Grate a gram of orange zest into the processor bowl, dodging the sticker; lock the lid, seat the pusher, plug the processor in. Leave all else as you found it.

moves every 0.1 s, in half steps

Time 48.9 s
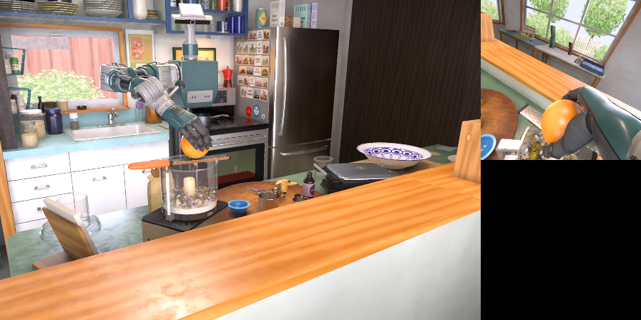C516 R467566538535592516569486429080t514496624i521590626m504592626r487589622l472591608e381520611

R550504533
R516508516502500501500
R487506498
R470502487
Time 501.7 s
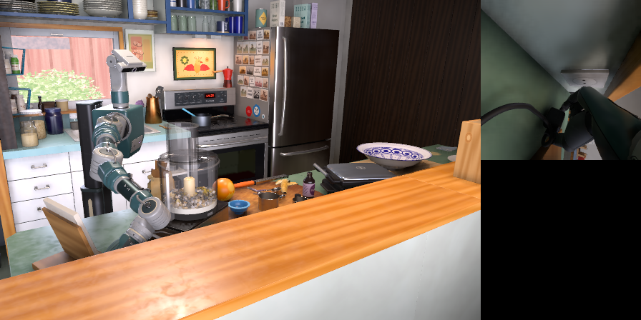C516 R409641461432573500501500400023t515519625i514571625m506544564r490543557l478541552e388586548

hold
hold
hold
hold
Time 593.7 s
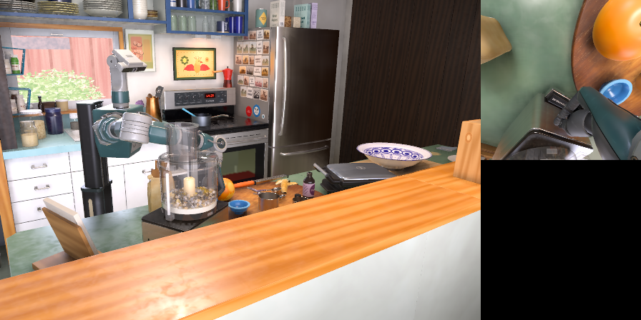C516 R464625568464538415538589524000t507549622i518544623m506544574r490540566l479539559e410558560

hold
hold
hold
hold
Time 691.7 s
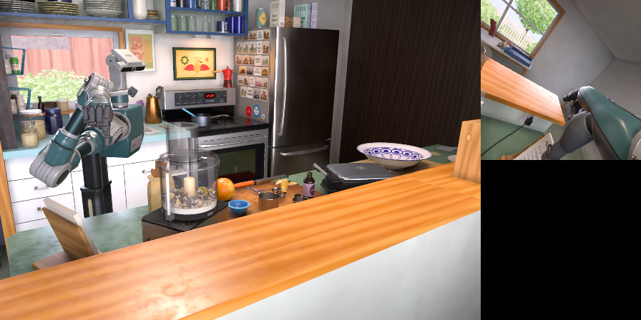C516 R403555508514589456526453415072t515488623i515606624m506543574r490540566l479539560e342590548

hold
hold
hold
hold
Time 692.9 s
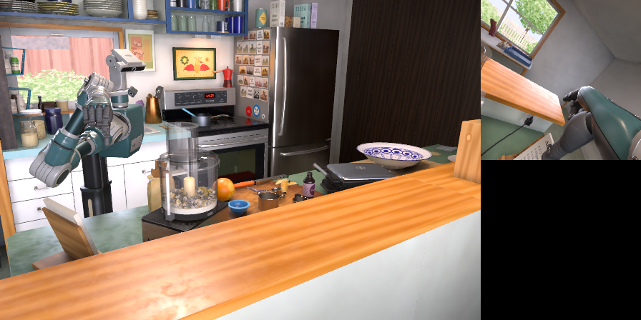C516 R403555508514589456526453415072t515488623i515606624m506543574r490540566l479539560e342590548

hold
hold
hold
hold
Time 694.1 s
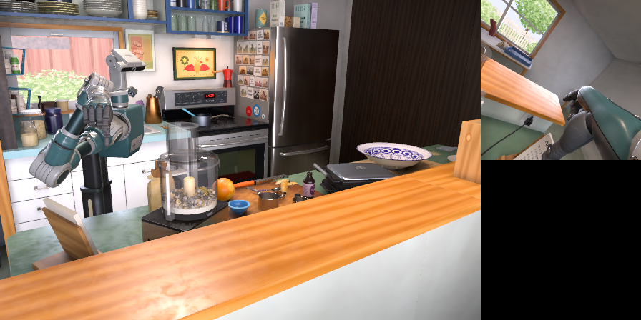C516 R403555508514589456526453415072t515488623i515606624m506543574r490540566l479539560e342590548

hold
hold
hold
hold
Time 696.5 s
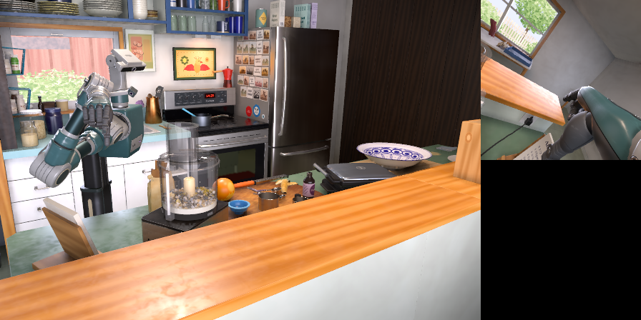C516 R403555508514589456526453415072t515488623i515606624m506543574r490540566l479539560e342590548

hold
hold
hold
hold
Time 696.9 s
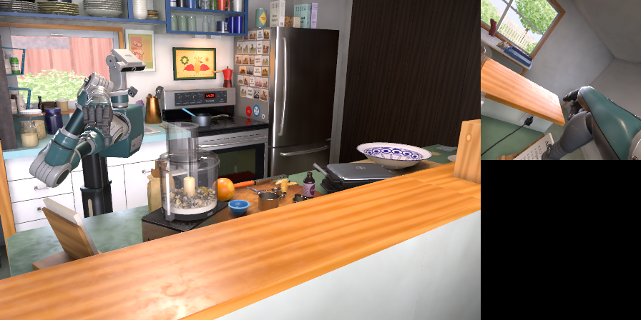C516 R403555508514589456526453415072t515488623i515606624m506543574r490540566l479539560e342590548

hold
hold
hold
hold
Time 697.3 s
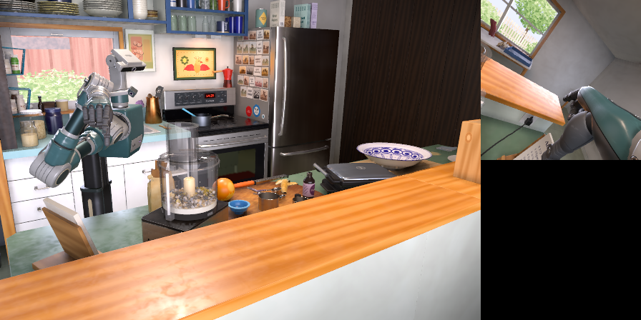C516 R403555508514589456526453415072t515488623i515606624m506543574r490540566l479539560e342590548

hold
hold
hold
hold
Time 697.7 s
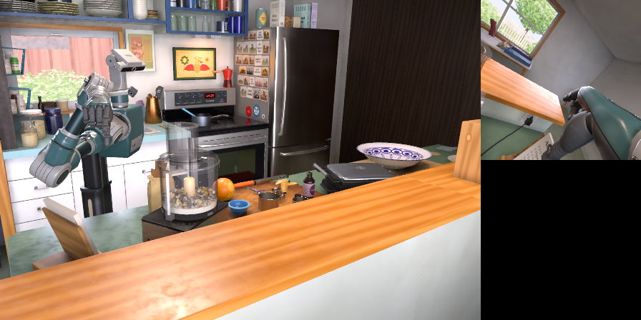C516 R403555508514589456526453415072t515488623i515606624m506543574r490540566l479539560e342590548

done
